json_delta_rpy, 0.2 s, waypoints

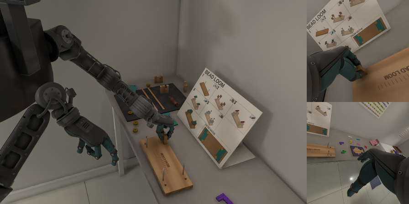R 433 -154 298, 0 0 -100, 100 0 0, 96, tips 15 -12 123, 24 105 124, 6 106 125, -10 40 66. L 529 253 56, 2 2 -100, -71 -70 -3, 12, tips 15 -30 124, 23 -55 125, 7 -58 125, -10 -43 56. Base. Camera 772 -625 866, -27 78 -56, 94 33 0

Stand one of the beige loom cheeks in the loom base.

{"right": {"position": {"x": -0.2, "y": -0.2, "z": 0.0}, "thumb": {"thumb_x": -0.1, "thumb_y": 0.3, "thumb_z": 0.1}, "index": {"index_x": -0.6, "index_y": 0.2, "index_z": -0.1}, "middle": {"middle_x": -0.1, "middle_y": 0.0, "middle_z": 0.0}, "ring": {"ring_x": 0.0, "ring_y": 0.0, "ring_z": -0.1}}, "left": {"position": {"x": -0.2, "y": 0.0, "z": -1.6}, "rotation": {"roll": 0.0, "pitch": 0.1, "yaw": 0.1}, "grip": 0.11, "thumb": {"thumb_x": 0.0, "thumb_y": 1.2, "thumb_z": 0.0}, "index": {"index_x": 0.0, "index_y": -1.0, "index_z": 0.0}, "middle": {"middle_x": 0.0, "middle_y": -1.0, "middle_z": 0.0}, "ring": {"ring_x": 0.0, "ring_y": -0.1, "ring_z": 0.0}}, "base": {"forward": 0.0, "left": -0.1, "turn_left": 0.0}}
